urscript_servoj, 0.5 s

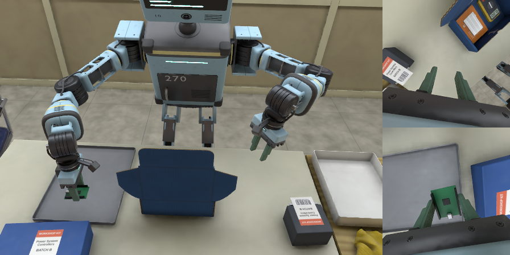R joints 106 35 -74 57 77 -92 -74, 649 -334 118, 0 0 -100, 100 8 0, 51. L joints 119 47 -78 88 98 -96 -12, 558 261 247, -1 -17 -99, -82 -56 10, 40. Torso joints 400. Base. Camera 1314 71 934, -78 -3 -62, -5 100 1
servoj([1.8417, 0.6041, -1.2893, 1.0010, 1.3405, -1.6101, -1.2861]) # right
rq_move(137) # right
servoj([2.0748, 0.8117, -1.3679, 1.5330, 1.7158, -1.6832, -0.2168]) # left
rq_move(162) # left
set_torso([0.400])
set_base([0.000, 0.000, 0.0000])

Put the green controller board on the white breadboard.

servoj([1.7968, 0.7459, -1.2832, 1.5924, 1.3895, -1.6813, -0.7881]) # right
rq_move(158) # right
servoj([2.0758, 0.8117, -1.3676, 1.5316, 1.7159, -1.6839, -0.2182]) # left
